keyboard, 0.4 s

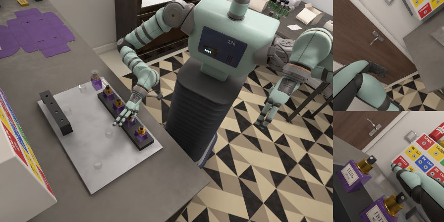R -61 716 508, -23 88 -41, -42 -47 -77, 25, tips 46 87 63, 22 120 81, 4 129 86. L 338 429 373, 0 100 0, 50 0 87, 81, tips 13 10 103, 18 -89 104, 3 -90 105. Base. Camera 784, 11 77 63, 99 -14 0

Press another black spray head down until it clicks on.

R> a41 r7 w49
